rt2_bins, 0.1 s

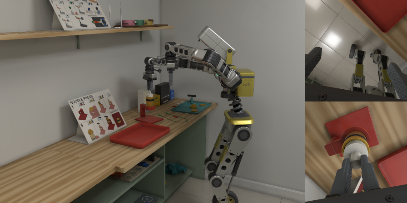R 577 -181 249, 0 0 -100, -67 74 0, 17. L 428 232 385, 0 0 -100, 0 -100 0, 110. Base. Camera 455 2168 757, 4 -97 -25, -100 -4 -1

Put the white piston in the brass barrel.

0 128 128 121 128 128 128 237 128 128 128 128 128 128 0 128 128 128
